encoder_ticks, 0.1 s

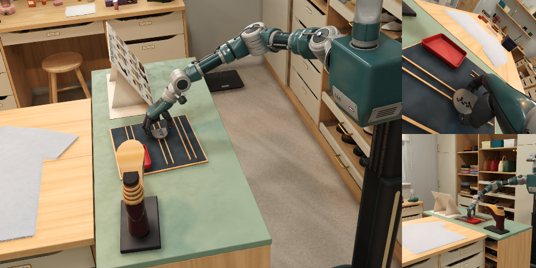R joints 52 70 -73 67 88 -30 -2, 570 -511 30, 1 2 -100, 100 -6 1, 54, tips 15 10 124, 24 79 125, 6 79 125, -10 41 58, -21 41 53. Torso joints 828. Base. Camera 879 1144 1129, -23 -80 -56, -95 31 -6
2638,2847,1216,2815,3046,1707,2028,54,15,10,124,24,79,125,6,79,125,-10,41,58,-21,41,53,828,0,0,2048

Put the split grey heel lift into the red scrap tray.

2661,2865,1218,2854,2999,1682,2087,40,16,31,122,23,68,124,6,68,123,-10,41,57,-21,42,51,828,0,0,2048
